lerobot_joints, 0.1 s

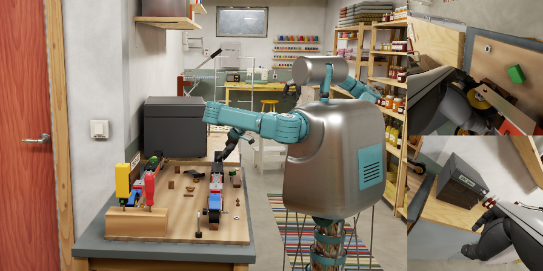R joints 123 75 -78 118 90 -78 31, 460 -308 1218, 17 5 -98, 95 26 18, 21, tips 15 22 125, 15 72 126, 6 44 74. L joints 104 18 -106 99 57 -80 21, 542 107 963, 24 68 -70, -64 65 41, 73, tips 15 -3 125, 24 -91 125, 7 -91 125. Torso joints 300. Base. Camera -854 1476 1495, 72 -66 -21, -67 -74 1
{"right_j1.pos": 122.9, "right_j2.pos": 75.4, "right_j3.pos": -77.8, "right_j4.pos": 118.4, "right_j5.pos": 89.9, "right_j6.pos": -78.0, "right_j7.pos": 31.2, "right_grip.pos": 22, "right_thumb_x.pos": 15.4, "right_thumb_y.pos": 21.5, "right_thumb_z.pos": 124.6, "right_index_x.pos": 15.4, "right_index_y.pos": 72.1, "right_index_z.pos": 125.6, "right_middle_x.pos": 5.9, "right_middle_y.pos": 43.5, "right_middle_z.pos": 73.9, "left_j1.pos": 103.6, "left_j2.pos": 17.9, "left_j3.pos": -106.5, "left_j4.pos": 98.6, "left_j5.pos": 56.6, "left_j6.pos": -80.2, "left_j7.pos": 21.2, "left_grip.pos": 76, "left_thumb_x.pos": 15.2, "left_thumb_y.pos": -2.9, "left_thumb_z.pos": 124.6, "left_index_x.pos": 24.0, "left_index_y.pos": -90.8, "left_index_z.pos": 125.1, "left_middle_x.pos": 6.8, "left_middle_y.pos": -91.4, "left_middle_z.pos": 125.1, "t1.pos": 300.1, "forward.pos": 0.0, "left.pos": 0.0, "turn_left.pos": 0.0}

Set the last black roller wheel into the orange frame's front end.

{"right_j1.pos": 122.8, "right_j2.pos": 75.4, "right_j3.pos": -77.9, "right_j4.pos": 118.4, "right_j5.pos": 89.8, "right_j6.pos": -77.9, "right_j7.pos": 31.1, "right_grip.pos": 22, "right_thumb_x.pos": 15.6, "right_thumb_y.pos": 21.3, "right_thumb_z.pos": 124.6, "right_index_x.pos": 15.3, "right_index_y.pos": 71.9, "right_index_z.pos": 125.6, "right_middle_x.pos": 5.7, "right_middle_y.pos": 43.8, "right_middle_z.pos": 73.6, "left_j1.pos": 102.6, "left_j2.pos": 17.5, "left_j3.pos": -107.5, "left_j4.pos": 98.1, "left_j5.pos": 55.4, "left_j6.pos": -79.3, "left_j7.pos": 22.1, "left_grip.pos": 61, "left_thumb_x.pos": 16.9, "left_thumb_y.pos": -31.9, "left_thumb_z.pos": 122.5, "left_index_x.pos": 22.7, "left_index_y.pos": -75.8, "left_index_z.pos": 125.1, "left_middle_x.pos": 6.6, "left_middle_y.pos": -77.4, "left_middle_z.pos": 123.9, "t1.pos": 300.6, "forward.pos": 0.1, "left.pos": -0.1, "turn_left.pos": 0.0}
